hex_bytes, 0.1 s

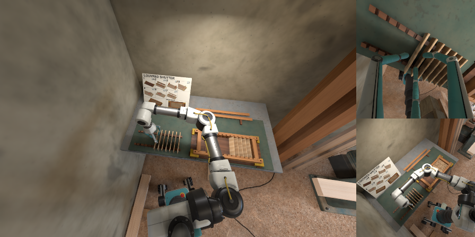R -173 913 366, 9 100 -1, 99 -9 -13, 46, tips 0 -29 199, 25 15 200, -26 15 200. Base. Camera 996, 0 86 50, 100 0 0

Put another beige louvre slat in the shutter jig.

7FC80380C800800800BC5800800800800800800800800800800800800
